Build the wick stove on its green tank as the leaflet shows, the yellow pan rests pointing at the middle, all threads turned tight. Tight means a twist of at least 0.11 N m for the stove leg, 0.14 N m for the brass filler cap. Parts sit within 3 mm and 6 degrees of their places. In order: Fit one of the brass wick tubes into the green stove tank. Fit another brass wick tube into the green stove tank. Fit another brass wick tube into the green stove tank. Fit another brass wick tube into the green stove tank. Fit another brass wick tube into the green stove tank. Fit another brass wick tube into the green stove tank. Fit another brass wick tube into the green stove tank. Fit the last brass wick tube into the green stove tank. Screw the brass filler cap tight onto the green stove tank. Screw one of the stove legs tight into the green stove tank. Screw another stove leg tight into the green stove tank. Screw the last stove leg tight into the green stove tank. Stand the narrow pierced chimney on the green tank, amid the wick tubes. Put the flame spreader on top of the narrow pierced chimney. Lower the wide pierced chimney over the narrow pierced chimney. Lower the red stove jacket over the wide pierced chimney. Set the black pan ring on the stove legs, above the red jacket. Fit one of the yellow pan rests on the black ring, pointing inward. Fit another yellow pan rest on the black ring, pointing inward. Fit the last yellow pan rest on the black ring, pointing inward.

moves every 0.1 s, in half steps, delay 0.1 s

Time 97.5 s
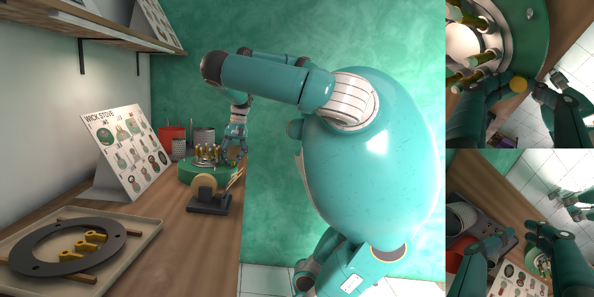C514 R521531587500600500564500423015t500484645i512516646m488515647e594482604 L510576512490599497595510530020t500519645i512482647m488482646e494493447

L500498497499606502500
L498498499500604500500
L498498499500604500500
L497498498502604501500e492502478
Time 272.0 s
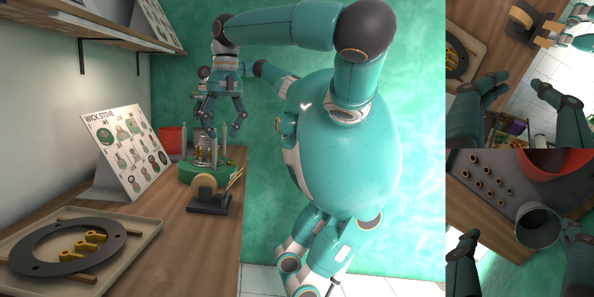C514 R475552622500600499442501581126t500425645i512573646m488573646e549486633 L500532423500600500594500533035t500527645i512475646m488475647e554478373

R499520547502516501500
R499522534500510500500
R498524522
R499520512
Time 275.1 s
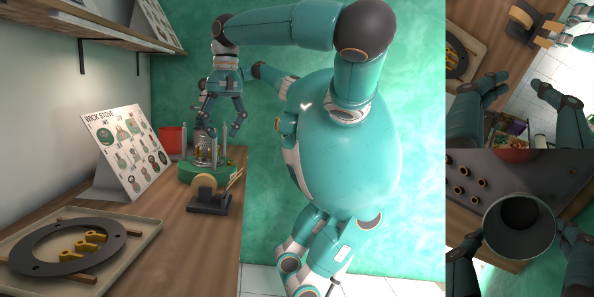C514 R475566632500600500450500586108t500436646i512561647m488561647e548488633 L500532423500600500594500533035t500527645i512475646m488475647e554478373

R500456487500496500500
R501446470500486500500
R499440446500476500500
R499442426501470498500
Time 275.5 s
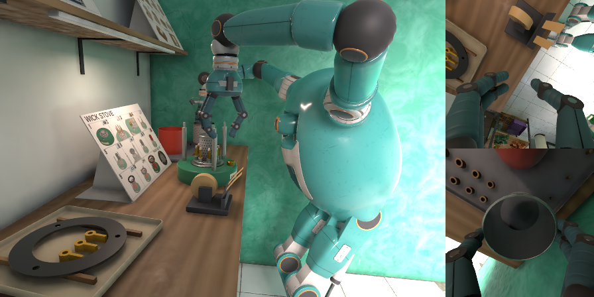C514 R475555627499600500444499583108t500436646i512562647m488562647e550486633 L500532423500600500594500533035t500527645i512475646m488475647e554478373

R500448412500466497500
R501456404498466499500
R501462402500466500500
R501464402500466500500e472478481
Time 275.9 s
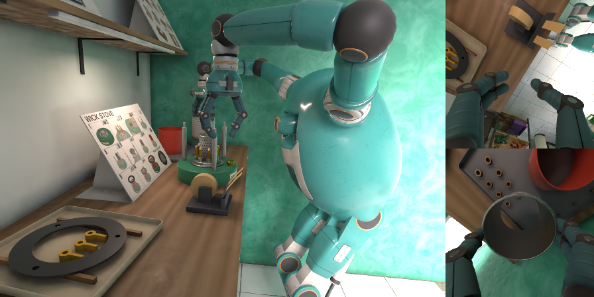C514 R475545608500600500425500566108t500436646i512562647m488562647e546483631 L500532423500600500594500533035t500527645i512475646m488475647e554478373

R501464402498466499500
R502462400498466499500
R505464402498466499500
R505464402500466500500
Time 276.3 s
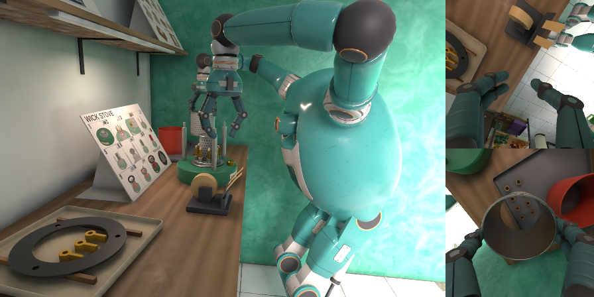C514 R476537586500600501410500544109t500436646i512562647m488562647e539478625 L500532423500600500594500533035t500527645i512475646m488475647e554478373

R505464402500466500500e461470462
R508464402498468499500e464466459
R511462402498468499500
R511462402500466500500
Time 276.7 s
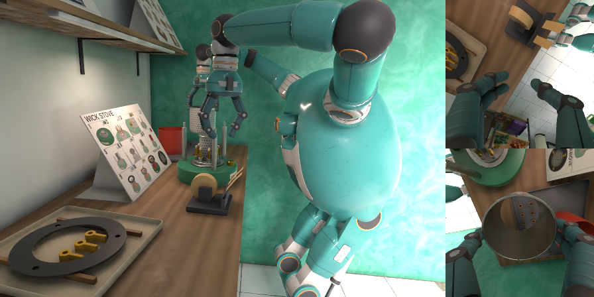C514 R478530566500600501403500522109t500436646i512562647m488562647e532473619 L500532423500600500594500533035t500527645i512475646m488475647e554478373

R512464403500466500500
R514464404497466500500
R515464403497466500500e468470440
R517466404500468500500
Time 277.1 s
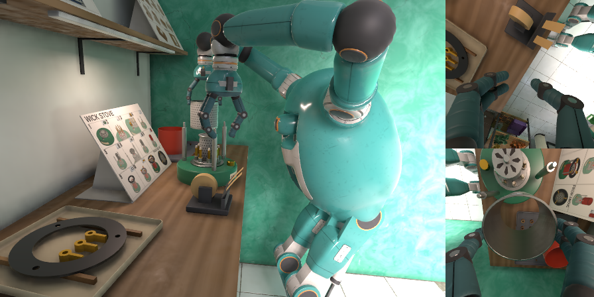C514 R481522544500600500400500496109t500436646i512562647m488562647e523468607 L500532423500600500594500533035t500527645i512475646m488475647e554478373

R519468404500468500500
R518478412500470500500
R514490427500478500500
R509504449500486500500e485492461
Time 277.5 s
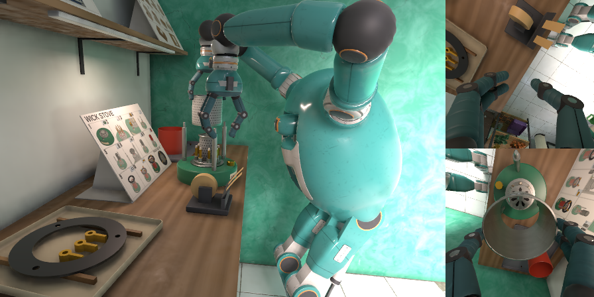C514 R485516523500600501404500472109t500436646i512562647m488562647e516462592 L500532423500600500594500533035t500527645i512475646m488475647e554479373

R505518474e492498481
R502520491e495504496
Re497504500
R500502500
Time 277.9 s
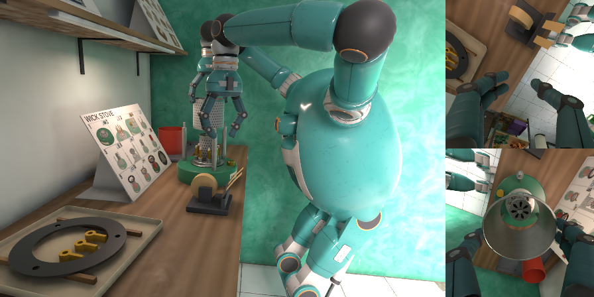C514 R487518516500600501406500466109t500436646i512562647m488562647e514462586 L500532423500600500594500533035t500527645i512475646m488475647e554479373

hold
hold
R500522503497500500500
R500546503
